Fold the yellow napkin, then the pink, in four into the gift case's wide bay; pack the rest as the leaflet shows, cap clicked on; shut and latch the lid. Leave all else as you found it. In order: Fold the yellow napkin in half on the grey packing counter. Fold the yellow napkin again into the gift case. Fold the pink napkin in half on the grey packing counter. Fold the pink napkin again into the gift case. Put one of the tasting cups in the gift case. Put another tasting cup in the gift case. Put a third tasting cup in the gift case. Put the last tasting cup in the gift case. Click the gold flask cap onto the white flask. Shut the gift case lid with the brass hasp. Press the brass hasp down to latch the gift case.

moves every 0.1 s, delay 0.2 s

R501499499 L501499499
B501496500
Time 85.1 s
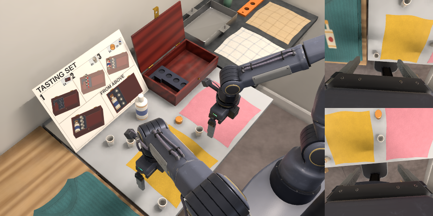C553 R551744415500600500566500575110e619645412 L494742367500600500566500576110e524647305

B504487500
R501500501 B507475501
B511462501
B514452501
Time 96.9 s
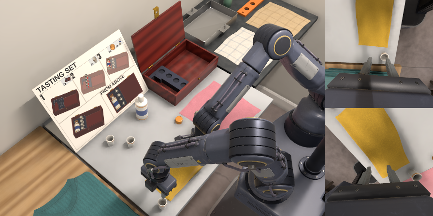C553 R534774399500600500476500597050e583670440 L496765363501600500574500432040e547651341

R481501496500535500500
R483502495500535500503
R485503496500533501500
R487505497500531501500
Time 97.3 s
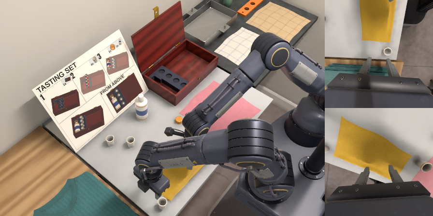C553 R526775397500600500527500596056e581673432 L492762362501600500574500432043e546651341

R489510498500521500500 L501499500
R492516498500511500500
R496521499500504501500
R499522499500501501500
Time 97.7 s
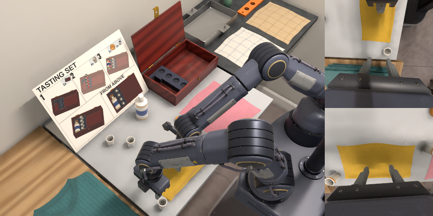C553 R520778395500600500565500576059e578677426 L492762362500600500574500432043e547651341

R501514500
hold
hold
R501501501500500500490
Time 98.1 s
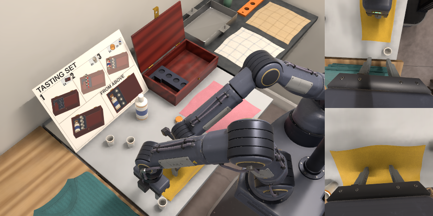C553 R518786395500600500567500574059e576682424 L492762361500600500574500432043e547651341

R501502501500500500490
R501502501500500500490
R500502502
hold
R501502502500500500490
R501502502500500500490
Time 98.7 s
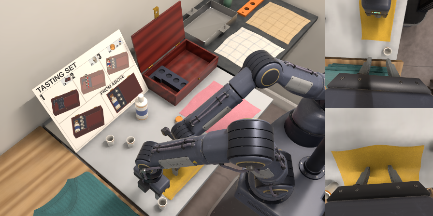C553 R518786395500600500568500574049e576682425 L492763361500600500574500432043e546651341

R500502502500500500490
R500502501500499500490
R501502501500499500490
R501502501501500500490
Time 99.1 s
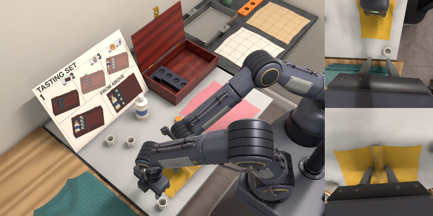C553 R517786396500600500568500574039e575683425 L492763362500600500574500432043e546651341

R501502501501500500490
R501502501500500500490
R501502502500500500490
R501501502500500500494
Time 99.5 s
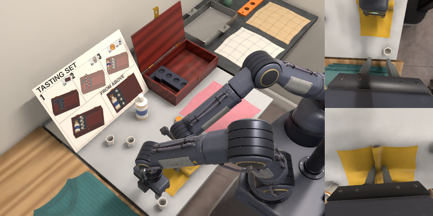C553 R517786396500600500567500574020e575683425 L492763361500600500574500432043e546651341

R501500501500499500495
hold
hold
R502483500
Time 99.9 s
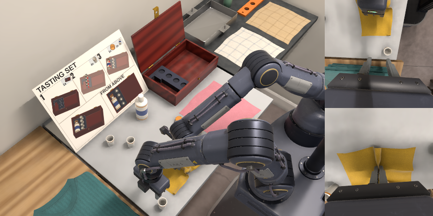C553 R517786396500600500567500574003e575683425 L492763362500600500574500432043e546651341

R501466500e508484506
R501453502e512479509
R501450507
R501450516
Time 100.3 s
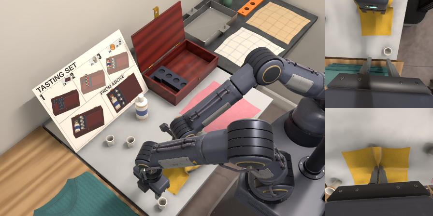C553 R517779396500600500567500574003e577679426 L492762362500600500574500432043e546651341

R501453525
R501461534
R501465540
R501468543
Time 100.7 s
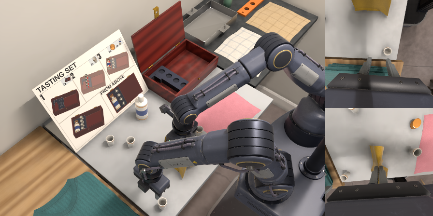C553 R517759403500600500567500574003e583670432 L492762361500600500574500432043e547651341

R501469545
R501472545
R501475547
R500479549
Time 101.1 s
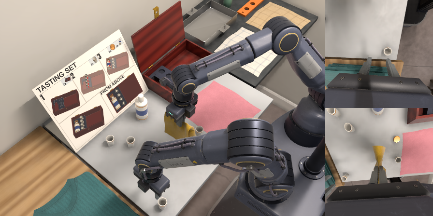C553 R517744421500600500567500574003e589664442 L492762362500600500574500432043e546651341

R500483550500499500500
R501486551
R501487552
R501490553501499500500
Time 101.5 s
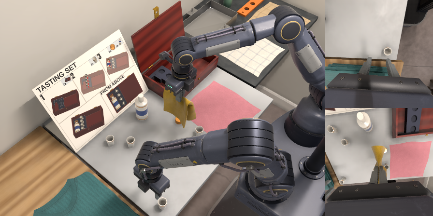C553 R516736441500600500567500575003e593662452 L492763362500600500574500432043e546651341

R501492554
R501496553500499500500
R501500553
R501504552
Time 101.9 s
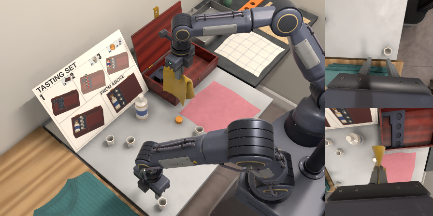C553 R516731464500600500566500575003e594663461 L492762362500600500574500432043e547651341

R500507552
R500511552
R501513549
R501512543
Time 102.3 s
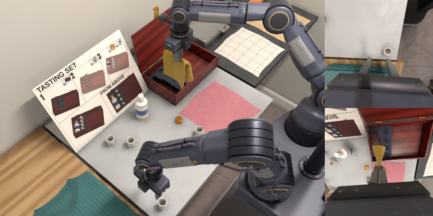C553 R516733486500600500565500576003e592669470 L492762362500600500574500432043e547651341

R501508533
R501504518
hold
hold
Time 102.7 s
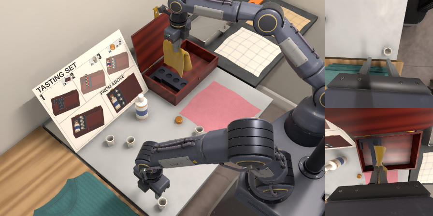C553 R515738505500600500565500576003e589678477 L492762362500600500574500432043e547651341

hold
hold
hold
R502500500
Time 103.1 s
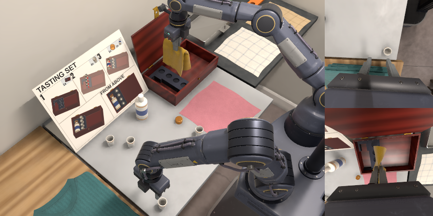C553 R515738506500600500565500576003e589679478 L492762361500600500574500432043e547651341

hold
hold
hold
hold
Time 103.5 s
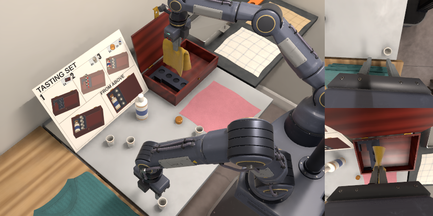C553 R516738506500600500565500576003e589679478 L492762362500600500574500432043e547651341

hold
hold
hold
hold
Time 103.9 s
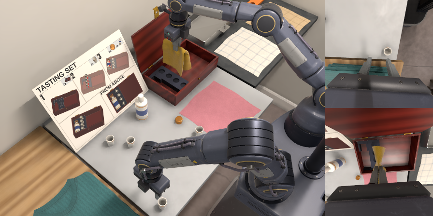C553 R516738506500600500565500576003e589679478 L492763362500600500574500432043e547651341

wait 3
R504514503
R507530507
R510541511
R513541513
R519537520
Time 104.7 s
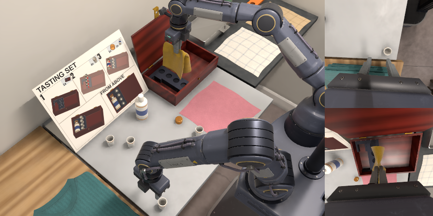C553 R517745507500600500565500576003e590679479 L492763361500600500574500432043e547651341

R524530527
R528527531
R527526530
R526530529
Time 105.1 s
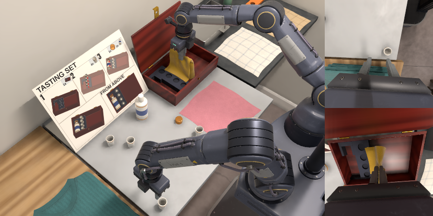C553 R524761516500600500565500576003e593681485 L492763362501600500574500432043e547651341

R523534525
R519533520e507515517
R514527515500500501533
R510517510
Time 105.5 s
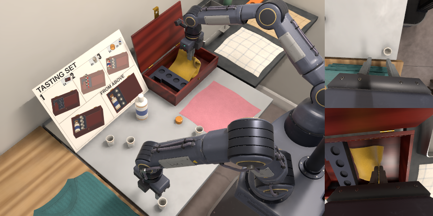C553 R534774528500600500565500576003e597684493 L492762362500600500574500432043e547651341

R506506506
R505500504
R505499504
hold
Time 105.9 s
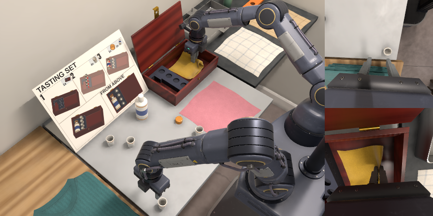C553 R539782533499600500565501576011e599688497 L492762362500600500574500432043e546651341

hold
R501499500
hold
R501497500 L502499502
R501485500 L508500511
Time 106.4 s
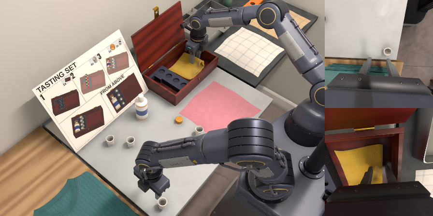C553 R540782534499600500565500576036e600688498 L492762362500600500574500432043e546651341

R501471499 L516501523
R502460498 L523503534
R504456495500498500500 L528503541
R511467485500488500500 L530503544
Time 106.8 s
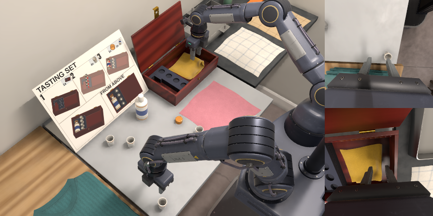C553 R540774534499600500565501576036e601685497 L496763368500600500574500432043e547650341

R518483475500478499503 L530503544
R523496467501472500500 L530504544
R526503463500470500500 L529504545
R528506462500469500500 L530504545
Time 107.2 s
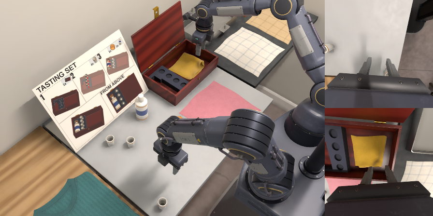C553 R545763527500600500547500588036e608674493 L509765387500600500574500432043e546650345

R527506463500470500500 L529503544
R527505462500470500500 L529503543
R527505462500469499500 L529503543
R527505462500469499500 L530503544
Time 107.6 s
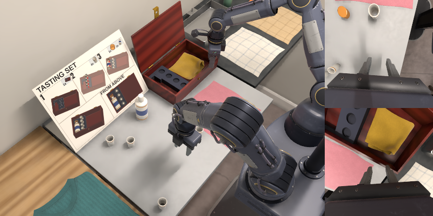C553 R556765511499600501504499600039e618665490 L521767406500600500574500432043e541651354

R527506462500469500503 L530504545
R526506463499470500500 L529504544500499500500
R525507465499470499500 L529504543
R522510470500472499500 L528506543
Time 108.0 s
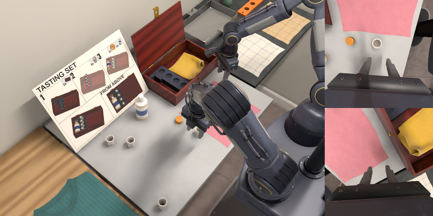C553 R567768495499600501459499591039e626659487 L533768425500600500574500432043e537654368

R518514474500475500500 L527511541
R513522481500485500500 L520521530
R510530486 L514531520
R505531493 L506533509
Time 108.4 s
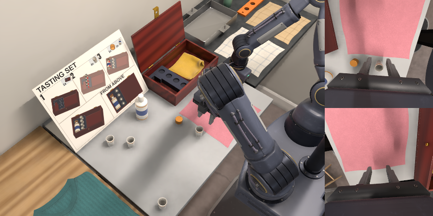C553 R576773483499600500427499568042e630657486 L545772443500600499574499433043e537658386

R502527496 L502530502e495517521
R500516498 L501518499e496511511
Le498504504
R501501500 L500501499500500501497
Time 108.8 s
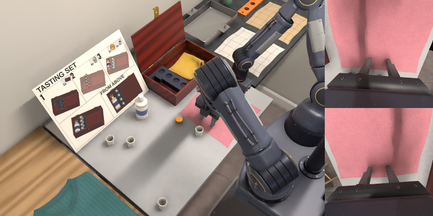C553 R577786480500600500426500567042e621662488 L547786447500600499574499433043e535665399

hold
L500500499500500500500
L500500499500500500509
hold
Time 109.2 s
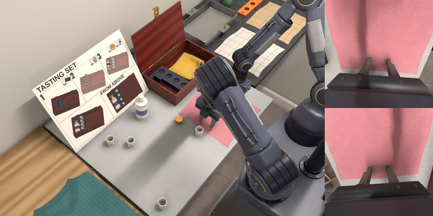C553 R577786480500600500426500567042e620662488 L547786447500600499574500433043e536666400

L500500499500500500500
hold
hold
hold
hold
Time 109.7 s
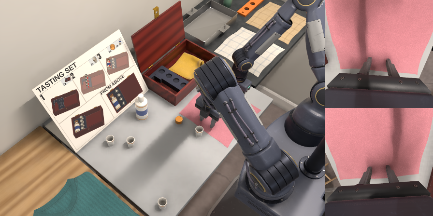C553 R577786480500600500426500567042e620662488 L547786447500600500574500433042e535666400

R500501500500500500490 L500501499500500500490
R500501501500500500490 L500501500500500500490
R499501501500500500490 L499501500500500500490
R499501501
R499501501500500500490 L499501500500500500490
R500501501500500500490 L499501500500500500490
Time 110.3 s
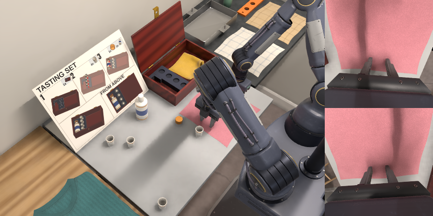C553 R577786480500600500426500567032e620662489 L547786447500600500574500433033e535666400

R500501501501500500490 L499501500500500500490
R499501500501500500490 L499501500500500500490
R499501500 L499501500500500500490
R499501501 L499501499500500500493
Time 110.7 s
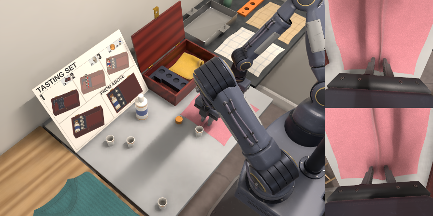C553 R577786481500600500426500567032e620663489 L546786448500600500574500433016e535666400

R500500501500501501490 L500500499500500500494
R500499500500501501490 L500499499500500500495
R501499500500500500490
R501499499500500500494
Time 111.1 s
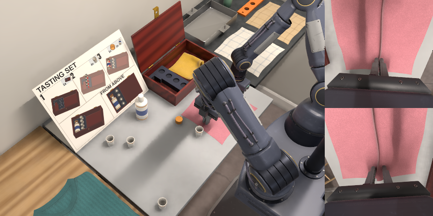C553 R576786481499600500426500567013e620663489 L546786448500600500574500433003e535666400

R500499499500500500495
hold
hold
hold
